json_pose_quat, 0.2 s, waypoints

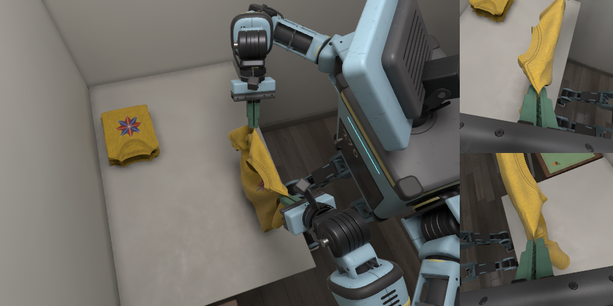R 390 -163 337, 8 61 -79, 99 -14 -1, 2. L 386 70 343, 9 -61 -79, -99 -13 -1, 3. Base. Camera 646 233 1053, -21 -40 -89, -95 30 8
{"right": {"position": [0.390, -0.163, 0.337], "rotation": [0.215, -0.714, -0.621, -0.241], "gripper": 0.002}, "left": {"position": [0.386, 0.070, 0.343], "rotation": [0.211, 0.711, -0.625, 0.245], "gripper": 0.003}, "base": [0.000, 0.000, 0.000]}

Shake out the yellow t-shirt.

{"right": {"position": [0.419, -0.165, 0.314], "rotation": [0.222, -0.708, -0.621, -0.253], "gripper": 0.000}, "left": {"position": [0.415, 0.070, 0.320], "rotation": [0.220, 0.705, -0.625, 0.252], "gripper": 0.005}}
